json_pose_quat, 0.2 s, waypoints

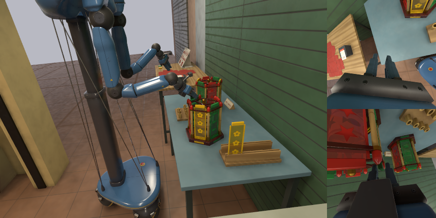R 534 -115 1013, 64 38 -67, -51 86 0, 24. L 423 426 1085, 45 27 -85, -42 -78 -47, 24. Base. Camera 322 -1198 1447, 1 91 -42, 99 -5 -9
{"right": {"position": [0.534, -0.115, 1.013], "rotation": [0.391, -0.242, 0.882, 0.106], "gripper": 0.024}, "left": {"position": [0.423, 0.426, 1.085], "rotation": [0.200, -0.925, 0.266, -0.183], "gripper": 0.024}, "base": [0.000, 0.000, 0.000]}

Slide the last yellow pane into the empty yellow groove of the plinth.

{"right": {"position": [0.519, -0.124, 1.028], "rotation": [0.391, -0.244, 0.881, 0.107]}}
